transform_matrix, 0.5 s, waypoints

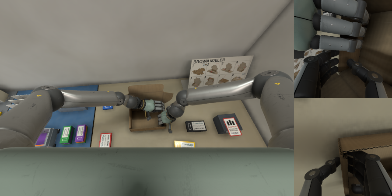R 388 -115 38, 9 13 -99, -8 99 12, 6, tips 0 -13 144, 23 11 145, 0 11 146, -23 11 145. L 455 -93 77, 6 -80 -60, -5 60 -80, 17, tips 0 18 145, 23 -17 147, 0 -17 147, -23 -17 147. Base. Head 0 60. Camera 121 0 813, 50 0 -87, 0 -100 0
right matrix: -0.993 -0.080 0.091 0.388 -0.068 0.989 0.130 -0.115 -0.100 0.123 -0.987 0.038; gripper: 0.006; thumb: 0.000 -0.013 0.144; index: 0.023 0.011 0.145; middle: 0.000 0.011 0.146; ring: -0.023 0.011 0.145
left matrix: -0.997 -0.049 0.065 0.455 -0.081 0.601 -0.795 -0.093 0.000 -0.798 -0.603 0.077; gripper: 0.017; thumb: 0.000 0.018 0.145; index: 0.023 -0.017 0.147; middle: 0.000 -0.017 0.147; ring: -0.023 -0.017 0.147
base: 0.000 0.000 0.000
head: 0.001 1.046

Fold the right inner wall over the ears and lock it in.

right matrix: -0.993 -0.080 0.089 0.388 -0.068 0.989 0.131 -0.115 -0.099 0.124 -0.987 0.034; gripper: 0.000; thumb: 0.000 -0.007 0.142; index: 0.023 0.005 0.142; middle: 0.000 0.004 0.143; ring: -0.023 0.005 0.144
left matrix: -0.997 -0.051 0.065 0.453 -0.083 0.605 -0.792 -0.083 0.001 -0.794 -0.607 0.059; gripper: 0.007; index: 0.023 -0.014 0.145; middle: 0.000 -0.014 0.146; ring: -0.023 -0.014 0.146
base: 0.000 0.000 -0.001
